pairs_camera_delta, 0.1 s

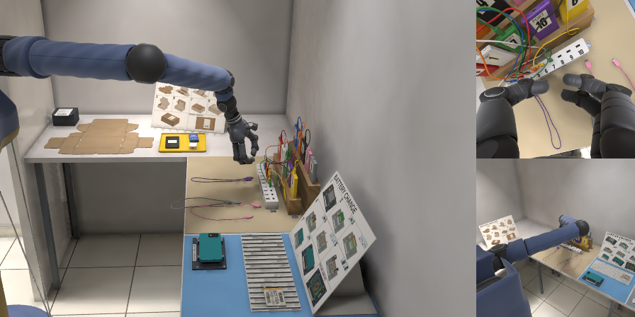R 56 -1 2017, 38 80 46, -42 59 -69, 21, tips 0 -22 158, 15 21 160, -15 21 160. Base. Camera 1012, 3 -91 -42

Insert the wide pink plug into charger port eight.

position x=-1 y=+23 z=-20 rotation rx=+5.8 ry=+17.6 rz=+20.0 grip=+1 thumb thumb_x=+0 thumb_y=+0 thumb_z=+0 index index_x=+0 index_y=+0 index_z=+0 middle middle_x=+0 middle_y=+0 middle_z=+0 | base forward=+0 left=+0 turn_left=+0.0
